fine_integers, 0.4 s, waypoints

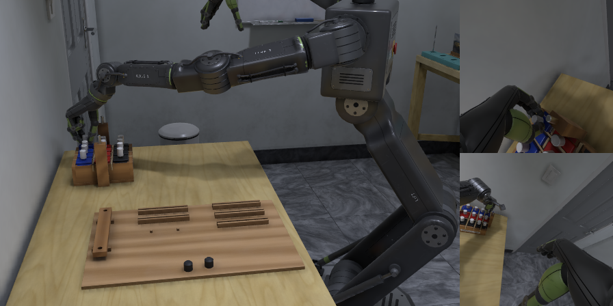R 424 52 386, 0 0 -100, 100 0 0, 96, tips 15 -12 123, 21 106 124, 4 106 125, -13 107 122, -28 104 102. L 730 355 93, -1 3 -100, -99 -13 0, 7, tips 14 -34 124, 23 -56 125, 6 -57 126, -10 -43 56, -22 -41 51. Base. Camera -165 1526 611, 33 -87 -37, -93 -36 0
42396,5187,38560,22212,22210,-38,9600,1497,-1205,12306,2110,10566,12424,396,10633,12532,-1254,10669,12162,-2815,10437,10222,72977,35465,9262,-23485,20570,440,736,1428,-3417,12432,2313,-5555,12486,573,-5749,12571,-978,-4313,5613,-2159,-4139,5088,0,0,0

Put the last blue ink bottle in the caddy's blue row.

42393,5178,38562,22215,22215,-40,9600,1492,-1200,12307,2112,10562,12425,393,10631,12533,-1256,10666,12164,-2816,10434,10224,72999,35468,8288,-23476,20564,436,0,1388,-4505,12119,2228,-5155,12336,555,-5039,12264,-989,-4337,5603,-2119,-4140,5082,6,-5,-1
